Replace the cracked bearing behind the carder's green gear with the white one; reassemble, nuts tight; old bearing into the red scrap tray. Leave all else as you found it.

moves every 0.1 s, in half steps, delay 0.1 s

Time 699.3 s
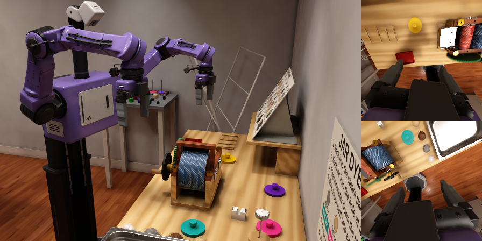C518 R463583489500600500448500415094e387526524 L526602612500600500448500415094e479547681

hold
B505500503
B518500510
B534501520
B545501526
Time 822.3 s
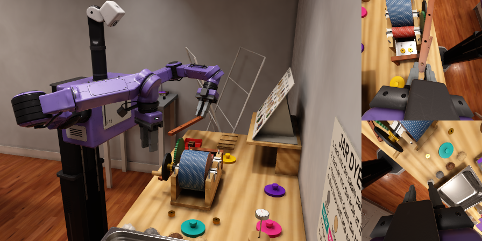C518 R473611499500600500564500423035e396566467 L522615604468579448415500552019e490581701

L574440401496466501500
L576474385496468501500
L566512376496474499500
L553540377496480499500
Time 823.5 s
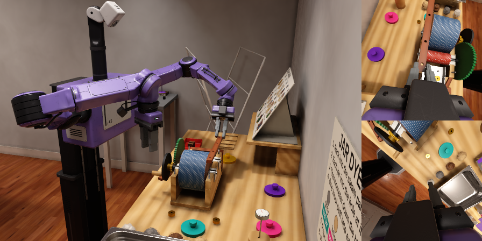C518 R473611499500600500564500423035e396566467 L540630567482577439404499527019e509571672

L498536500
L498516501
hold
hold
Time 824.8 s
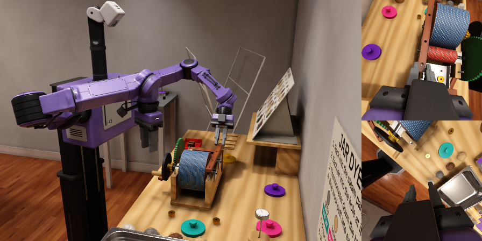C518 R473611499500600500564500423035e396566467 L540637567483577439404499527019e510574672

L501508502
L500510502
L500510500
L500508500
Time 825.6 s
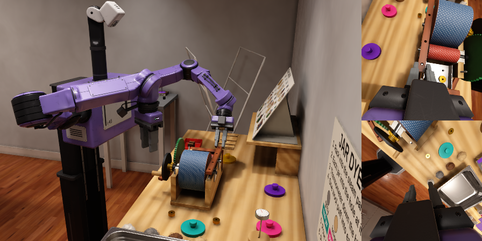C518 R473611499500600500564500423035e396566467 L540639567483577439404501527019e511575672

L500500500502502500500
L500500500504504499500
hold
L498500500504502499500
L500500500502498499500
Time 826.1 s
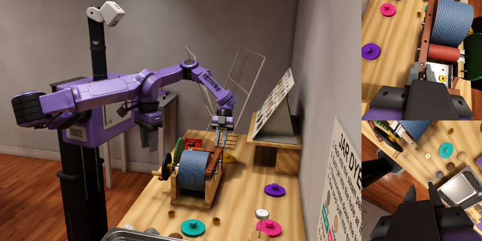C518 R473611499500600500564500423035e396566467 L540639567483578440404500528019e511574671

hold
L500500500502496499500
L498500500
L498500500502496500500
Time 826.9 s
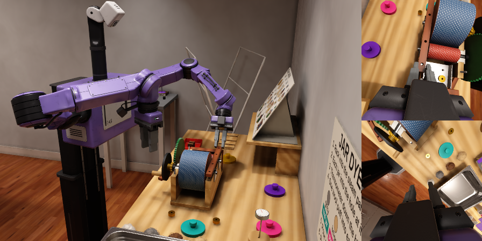C518 R473611499500600500564500423035e396566467 L540639567484580442404500526019e511573671

L502516500
L500516500
L500514500
L500510500
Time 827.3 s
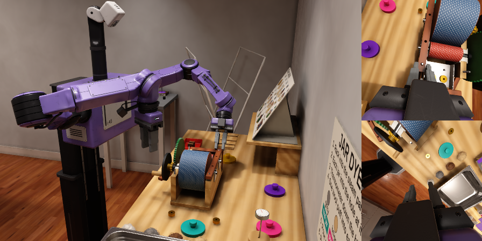C518 R473611499500600500564500423035e396566467 L540642567484580442404500527019e511574670

hold
hold
hold
L500500500500500500510
L500500500500500500507
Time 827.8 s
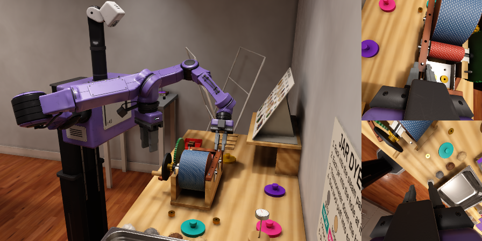C518 R473611499500600500564500423035e396566467 L540643567484580442404500527019e511574670

hold
hold
hold
hold
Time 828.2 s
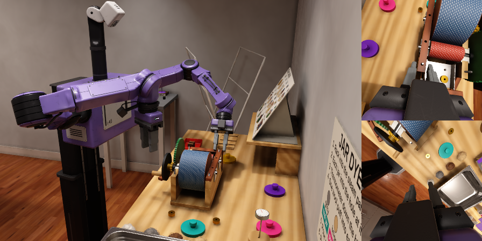C518 R473611499500600500564500423035e396566467 L540643567484580442404500527029e511574670

hold
hold
L502478515
L507460531e486496532
L505452548500502500500
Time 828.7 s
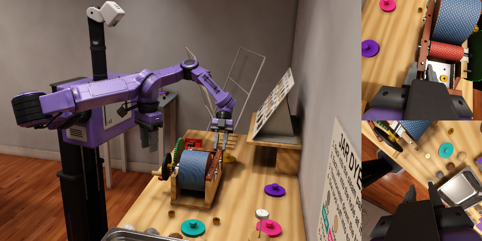C518 R473611498500600500564500423035e396566467 L540641568484580442404500526026e511574671

L497464563500504500500
L480500582500512500500
L464536596500520500500
L450564603500532500500
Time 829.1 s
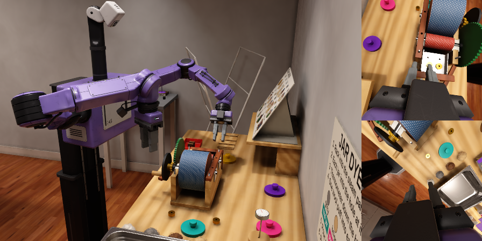C518 R473611499500600500564500423035e396566467 L539637580482580442405501530026e507574680

L442578601500540500503
L439586598502546500500
L440588594502546500500
L443588589502538500500
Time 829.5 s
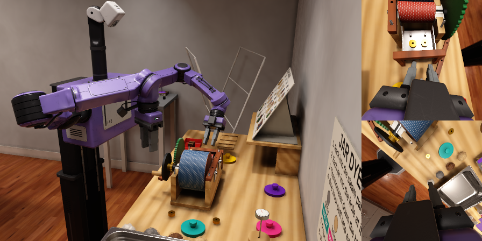C518 R473611499500600500564500423035e396566467 L529650598470580448414501552029e500582692

L449580580500526502500
L459564564500514502500
L473544545500508500500
L486524525
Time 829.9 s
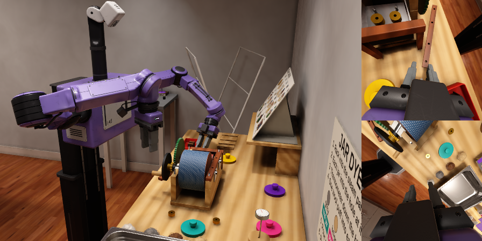C518 R473611499500600500564500423035e396566467 L521664611462579453423501564029e495588698

L494510509
L498504501502500500500
hold
hold
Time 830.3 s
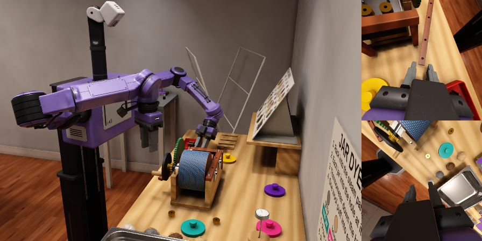C518 R473611499500600500564500423035e396566467 L520666613461580454424501565029e493589700

hold
hold
L492516492
L485530484
L481538479
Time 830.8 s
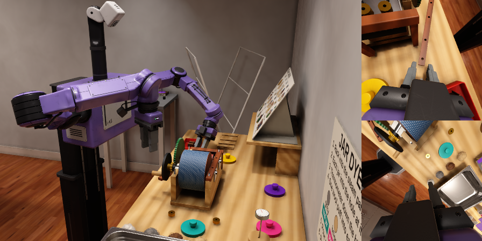C518 R473611499500600500564500423035e396566467 L519667613461580454424500565029e494589699

L484534482
L489522487
L495510495500500500500
hold
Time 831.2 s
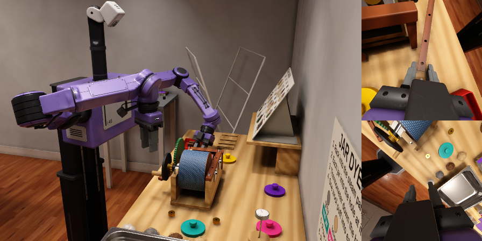C518 R473611499500600500564500423035e396566467 L516673610461580454424500565029e497589696

hold
hold
L500498500500500500471
hold
hold
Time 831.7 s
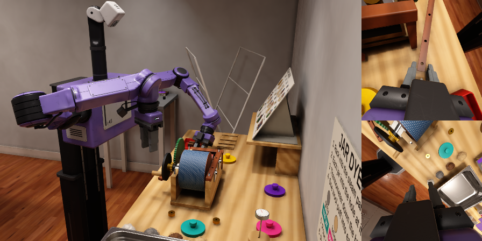C518 R473611499500600500564500423035e396566467 L516673610461580454424500565019e497589696

hold
L500500500
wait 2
L500470500
L500436500
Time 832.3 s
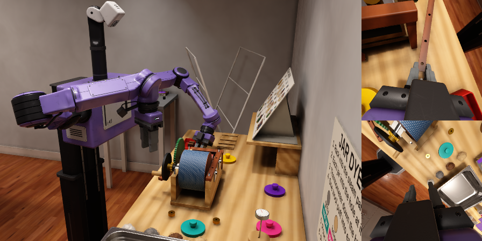C518 R473611499500600500564500423035e396566467 L516673610461580454424500565018e497589696

L500390500
L498362500
L495344497500496502500
L489340493500492502500
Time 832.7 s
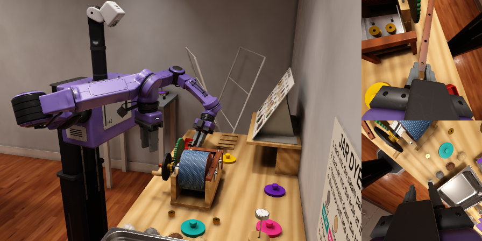C518 R473611499500600500564500423035e396566467 L517650610462580454423501564018e490587702

L480346474500482502500
L473358452497474503500
L468384420497464503500
L471412394495460503500e529462472
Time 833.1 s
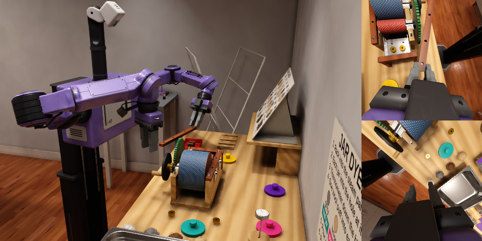C518 R473611499500600500564500423035e396566467 L513627605467580449416500555018e488586704

L475458374495460503500e546454454
L482502372495464503500e556456442
L489552394496472501500
L493584426496480501500
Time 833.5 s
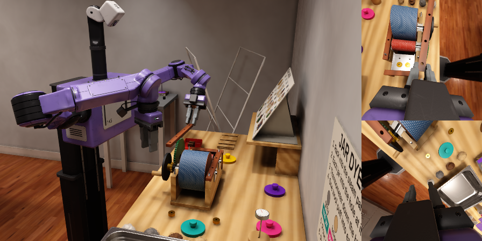C518 R473611499500600500564500423035e396566467 L509621584479579442406500534018e495578697

L497588460
L498570483498494500500
L499542496
hold
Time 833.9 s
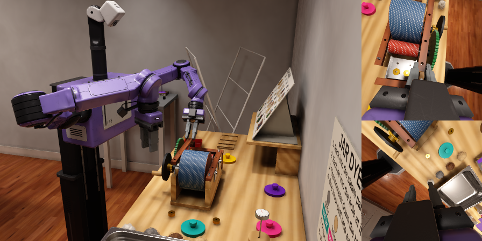C518 R473611499500600500564500423035e396566467 L509634576483578440404500527018e500577691

hold
hold
hold
hold
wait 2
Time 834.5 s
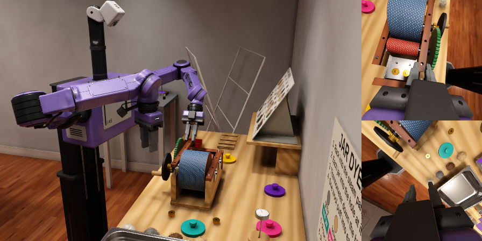C518 R473611499500600500564500423035e396566467 L509636576483578440404500527018e501577690

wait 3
L500506500
L502510500498502500500
L502512500
L500510500
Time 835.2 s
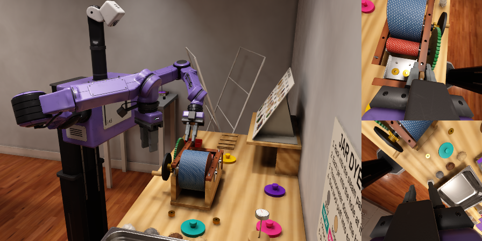C518 R473611499500600500564500423035e396566467 L509637576483578439404500527018e501578690

L500510500
L498510500
hold
hold
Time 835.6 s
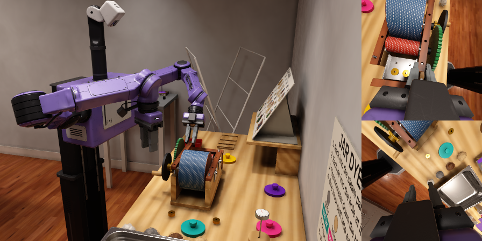C518 R473611499500600500564500423035e396566467 L509639576483577439404500528018e501578690

hold
hold
L500500500502502500500
L500500500504504499500
hold
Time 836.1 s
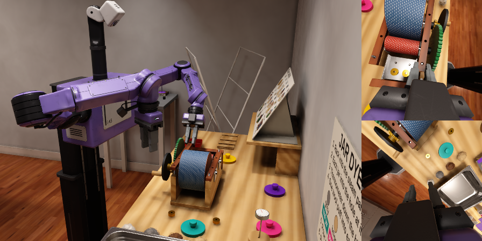C518 R473611499500600500564500423035e396566467 L509639576482578440404500528018e501578690

L500500498504500499500
L500500500504498499500
hold
L500500500502496499500
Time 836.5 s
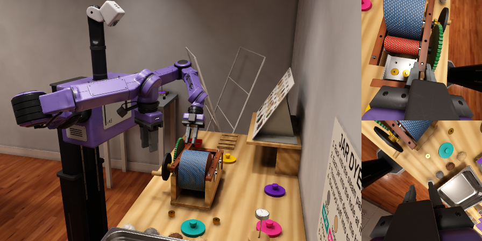C518 R473611499500600500564500423035e396566467 L509639576483579441404500529018e502577689

hold
L500500500502494500500
hold
L500502500500498500500
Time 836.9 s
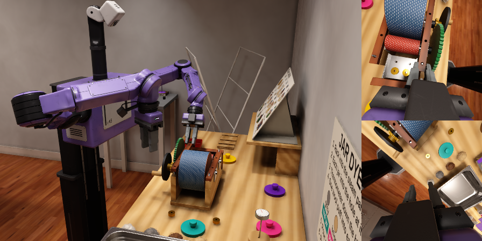C518 R473611499500600500564500423035e396566467 L509639576484580442403500526018e502577688

L500506500500500500500
L500512500
L500516500500502500500
L500518500
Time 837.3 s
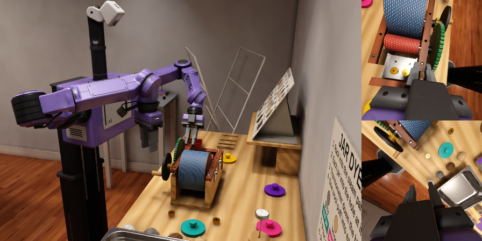C518 R473611499500600500564500423035e396566467 L509640576484580442404500526018e502577688

L500516500
hold
L500504500
hold
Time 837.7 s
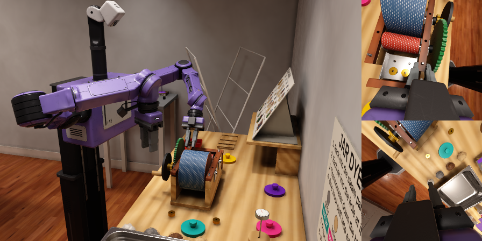C518 R473611499500600500564500423035e396566467 L509643576484580442404500527018e503577688

hold
hold
L500500500500500500510
L500500500500500500507
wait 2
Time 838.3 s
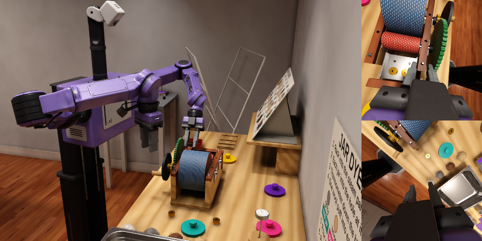C518 R473611499500600500564500423035e396566467 L509643576484580442404500527026e503577688

hold
hold
R521516497 L502480515
R546534491500504500500 L509460529
R578558486500508500500 L520448538504488499500
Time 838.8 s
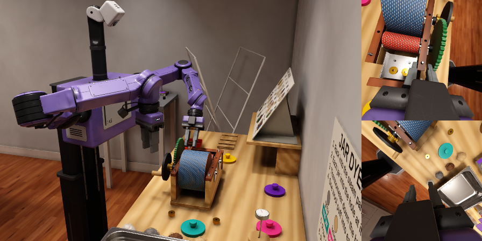C518 R475612498500600500564500423035e396566467 L509641577484580442404500527025e502577688

R601572482500514500500e585516513 L530454536511472499500
R616580479500524500500e599524518 L544478523521450499500
R619582476500532500500 L552502507531430499503e514456468
R615582477500540498500 L548520495536414503500
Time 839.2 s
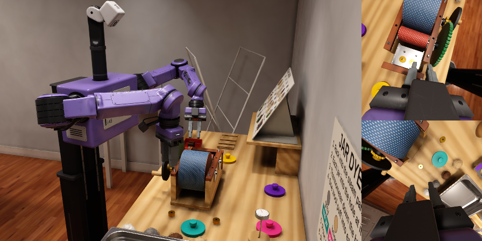C518 R492624495499600500555501417035e410568469 L515635583496585447400499507025e498576693

R611582476499546498500 L541526492537406507500
R606586479499548498500 L535528492538402513500
R604590480499548498500 L528526495535400517503e524416376
R599598481499542498500 L525528492532400522500e520434377
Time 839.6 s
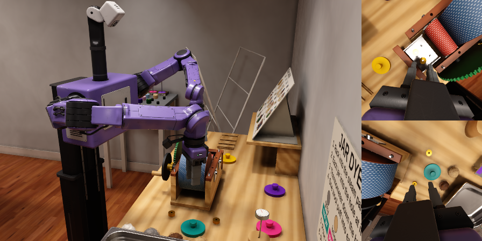C518 R511639491499600501531501405035e428573475 L522639582514595472412499453031e503563679

R593608482499536498500 L521530489528402528500e517456383
R578612486499526498500 L523536483521410530500e516480393
R558612490499518498500 L524538477516420529500e517500407
R534592494 L522538477509442521500e517514430
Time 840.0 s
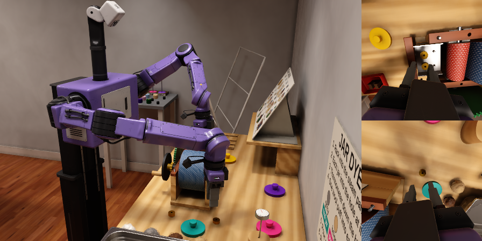C518 R527658488499600501511501401035e444584486 L526645579507600495453499412031e506553658

R517566498499506496500 L520532478505464514500e516520450
R506536499 L512520486
hold
hold
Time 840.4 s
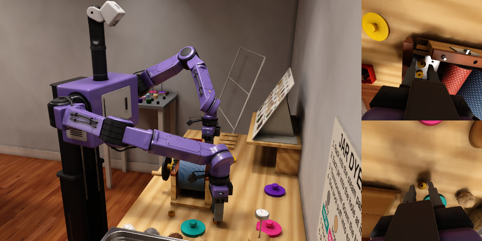C518 R530669487500600500508500400035e449592491 L529650576500600500473500404031e509556648

hold
hold
hold
hold
hold
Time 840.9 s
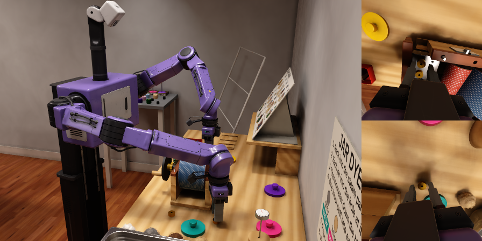C518 R530669488501600500508500400035e449592491 L530650576500600499473499404031e509556648

R502512500500500502500 L500512502
R504524499 L499524504502498499500
R504532501 L499530504
R502528499 L501526502
R500516500 L500516500
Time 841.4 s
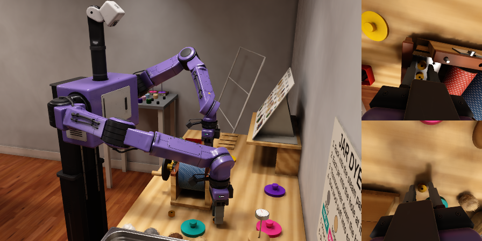C518 R530672487500600500508500400035e450595493 L529654576500600500474500404031e509557646

hold
hold
hold
R500500500500500500466 L500500500500500500468
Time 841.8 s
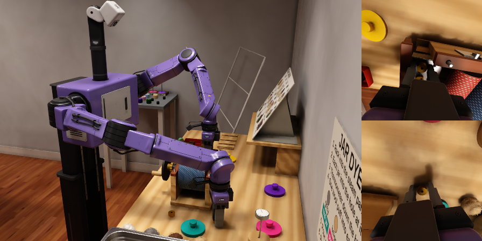C518 R530674487500600500508500400035e450596494 L529656576500600500474500404031e510558646

hold
hold
hold
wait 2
R500476500 L500488500
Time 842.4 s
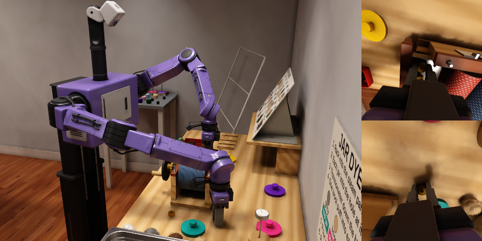C518 R531674487500600500508500400024e450596494 L529656576500600500474500404023e510558646

R500450502502504500500 L500476500
R499414506506514501500e488460483 L500454498496500501500e493488519
R497392512510524502500e486452482 L501440494493500502500e491488529
R495384521516538502500e484446482 L507428487484500504500
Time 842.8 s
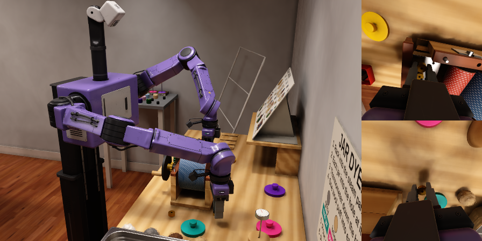C518 R531665488499600502503502400024e449592492 L530651576500600499474499404023e509556647

R492388533520548503500e482448481 L515428479480500505500
R490398547522552501500 L526438471476500506500
R487408563522550501500 L531452464478500507500
R483430578518542500500 L534472463483502504500
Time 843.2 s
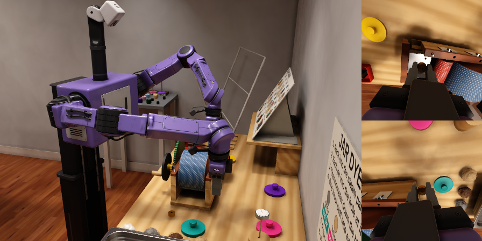C518 R529645494501599513475513404024e446582488 L533639572497599487474487404023e508555653

R479452585513530499500 L533486467489500503500
R481476576508518500500 L525500475494500501500
R486490556 L516506485
R492498533504504501500 L508506494
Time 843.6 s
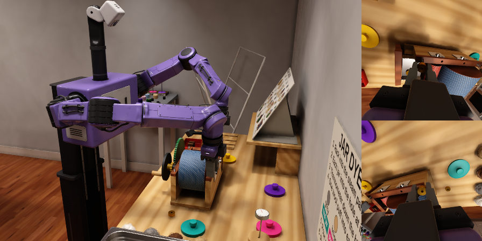C518 R526637508505598519459520411024e441574485 L538637567495598481474480406023e509558651

L502504499
hold
L498500500
hold
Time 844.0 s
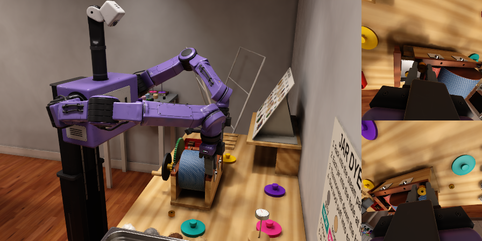C518 R526637511505598521458521412024e441573485 L538637566495598480474480406023e510558651

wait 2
R500504502 L500504500498500501500
R500508502498500500500 L500508498
R500512502 L502512499
R500510502 L502510499500502500500
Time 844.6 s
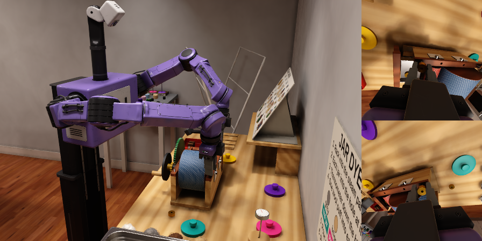C518 R526638511505598520458520411024e441574485 L539638566494598480474479406023e510559651

R500508502 L500508498
R501504504 L497504497
R501502506 L497502495
R502504507498500500500e504508501 L498504493502500500500
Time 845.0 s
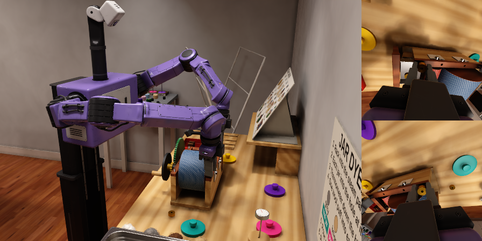C518 R526640511505598520458520411024e441574485 L539639566494598480473479406023e510559650

R501502502487500503500 L499502496513500497500
R501502502476500506500 L499502498524500494500e493486453
R502502500471500507500 L500502498529500491500
R502504500474500506500 L500504500527500492500
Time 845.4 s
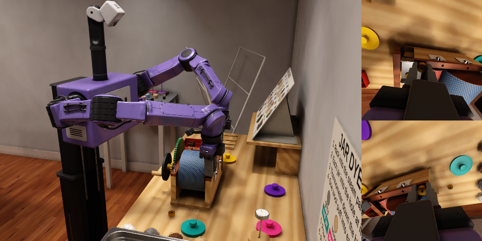C518 R526640512502599510458510410023e443573487 L538640565497599489473489404023e510558646

R500502500483500504500 L500504500518500494500
R500500500
hold
L500498500
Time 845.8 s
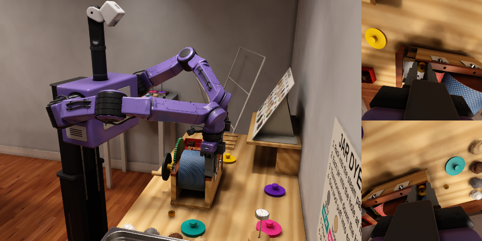C518 R526641512499600500458500409023e446571491 L538641565500600500473499404023e508556638

hold
R500498500498500500510 L500498500500500500510
R500498500498500500509 L500498500500500500508
R500500500
hold
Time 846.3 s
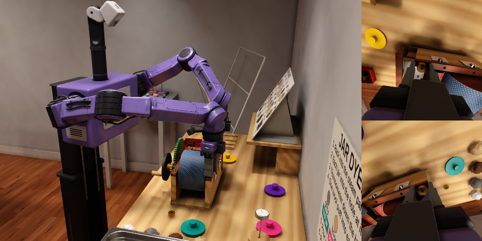C518 R526640512500600500458500409032e446571492 L538640565500600499473499404031e508556638

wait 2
L500500500
R500494500 L500496500
R502472499 L496472501
R504450491500496498500 L494450509e491480518
